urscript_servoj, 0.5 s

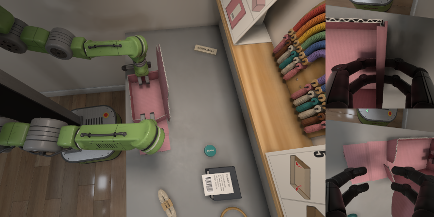R joints 10 1 80 23 70 -138 -42, 545 -205 117, -4 30 -95, 1 95 30, 45, tips 18 -31 132, 18 30 130, -18 30 131, -18 -30 130. L joints -11 -3 68 32 40 -119 -37, 538 106 21, 0 0 -100, -3 100 0, 5, tips 19 10 128, 18 -10 129, -18 -10 129, -18 11 129. Torso joints 656. Base. Camera 595 -369 799, 3 35 -94, 99 -14 -2
servoj([0.1731, 0.0090, 1.3992, 0.3996, 1.2255, -2.4082, -0.7407]) # right
rq_move(163) # right
set_thumb([0.018, -0.031, 0.132]) # right
set_index([0.018, 0.030, 0.130]) # right
set_middle([-0.018, 0.030, 0.131]) # right
set_ring([-0.018, -0.030, 0.130]) # right
servoj([-0.1964, -0.0564, 1.1824, 0.5601, 0.7055, -2.0786, -0.6399]) # left
rq_move(245) # left
set_thumb([0.019, 0.010, 0.128]) # left
set_index([0.018, -0.010, 0.129]) # left
set_middle([-0.018, -0.010, 0.129]) # left
set_ring([-0.018, 0.011, 0.129]) # left
set_torso([0.656])
set_base([0.000, 0.000, 0.0000])

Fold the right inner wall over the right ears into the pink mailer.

servoj([0.4011, 0.1601, 1.1595, 0.3475, 1.3554, -2.3636, -1.0223]) # right
rq_move(164) # right
set_thumb([0.018, -0.030, 0.132]) # right
set_index([0.018, 0.030, 0.131]) # right
servoj([-0.1641, -0.0802, 1.1944, 0.5779, 0.7505, -2.0615, -0.6758]) # left
rq_move(255) # left
set_thumb([0.019, 0.000, 0.121]) # left
set_index([0.018, 0.008, 0.116]) # left
set_middle([-0.018, 0.008, 0.116]) # left
set_ring([-0.018, -0.009, 0.116]) # left
set_base([0.000, 0.000, -0.0001])
